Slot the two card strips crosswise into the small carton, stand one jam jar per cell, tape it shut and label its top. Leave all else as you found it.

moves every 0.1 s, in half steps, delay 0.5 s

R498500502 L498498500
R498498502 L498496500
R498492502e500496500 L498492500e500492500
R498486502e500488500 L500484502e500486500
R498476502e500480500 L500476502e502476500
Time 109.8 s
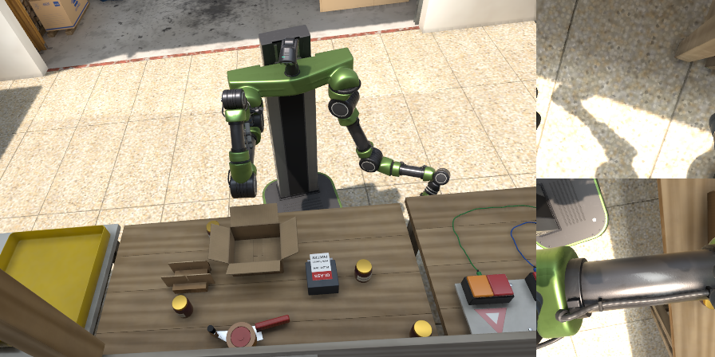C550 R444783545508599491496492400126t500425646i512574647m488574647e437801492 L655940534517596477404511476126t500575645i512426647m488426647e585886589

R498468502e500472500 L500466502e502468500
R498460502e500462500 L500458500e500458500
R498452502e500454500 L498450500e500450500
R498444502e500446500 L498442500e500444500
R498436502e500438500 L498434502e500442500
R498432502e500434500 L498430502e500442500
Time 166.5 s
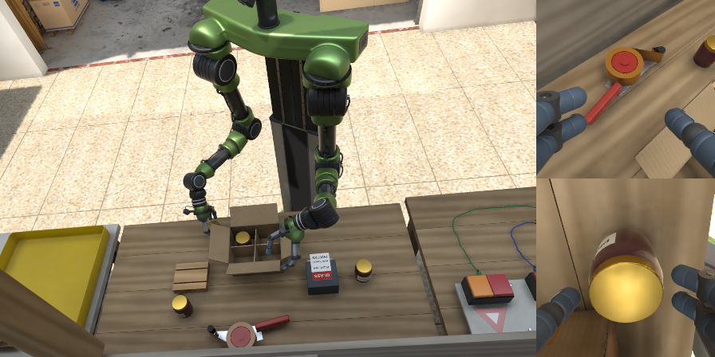C550 R394854481511599500498500600070t500456646i512543646m488543647e439792567 L471799407450568447428500569060t500539646i512462646m488462646e521794504

Rt500505500i500495500m500495500
Rt500505500i500495500m500495500
Rt500505500i500495500m500495500
Rt500501500i500495500m500495500
Ri500499500m500499500
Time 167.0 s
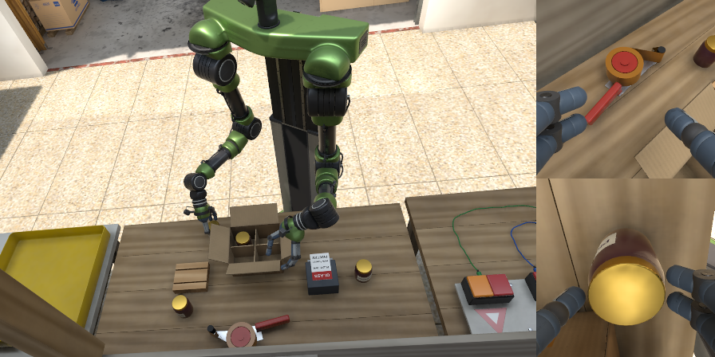C550 R394855481511599500498500600061t500461646i512538646m488539647e439792567 L471799407450568447428500569060t500539646i512462646m488462646e521794504

Rt500511498i500493499m500492499
Rt500522494i500485497m500485497
Rt500529490i500479494m500478494
hold
Rt500527491i500478494m500476493 L500498502
Rm500476494
hold
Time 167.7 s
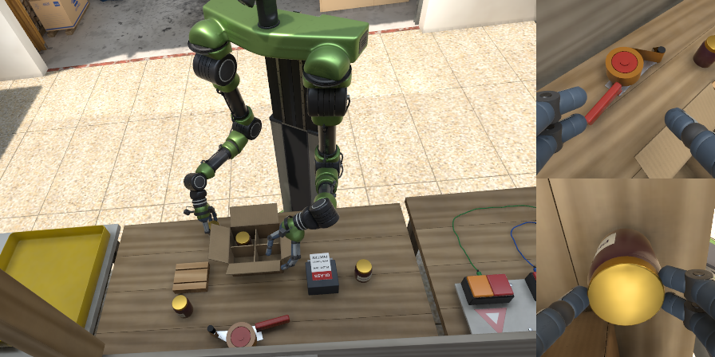C550 R394855481511599500498500600051t500465646i512533647m488534647e439792567 L471799407450568447428500569060t500539646i512462646m488462646e521794504

hold
R493480507 L490498485
R485456512 L481498468
R479424512 L466498445500502500500
R481396510 L459500432
R489376507 L461500431
R494364505 L468498445
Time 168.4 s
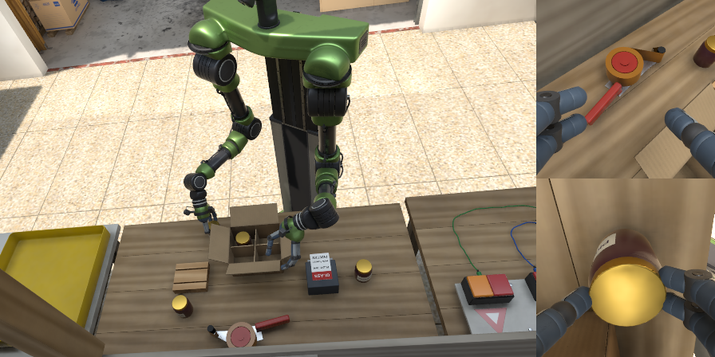C550 R394855481511599500498500600049t500467645i512532646m488534647e439792567 L471799407450568447428500569060t500539646i512462646m488462646e521794504

R498358504 L481498466
R500356504
R508356499500498500500
R519362492500492500500
R546382473500480500500
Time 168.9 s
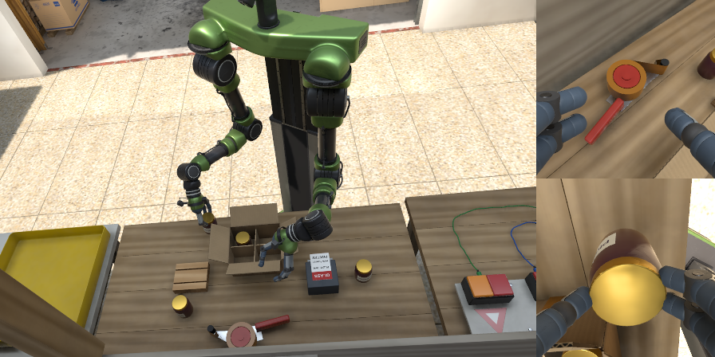C550 R391838483511599500498500600049t500467645i512532646m488534647e440792566 L464799395449568448428500570060t500539646i512462646m488462646e520794492

R572406457502468500500
R597440440502458500500
R612466433500452498500
R620486430500448498500
R624494428500448498500
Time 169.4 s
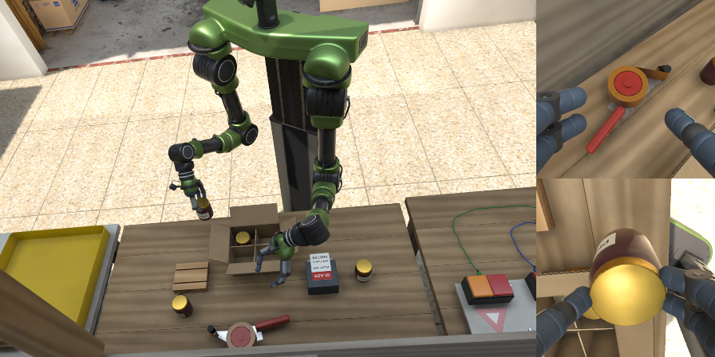C550 R392810482510599500496501600049t500467645i512532646m488534647e435793561 L462799392449568447428500570060t500539646i512462646m488462646e519794487

R624498428500446498500
R623498426500446498500 L500498502
R623500426500446498500
R623498426498448498500
R623498426498448498500
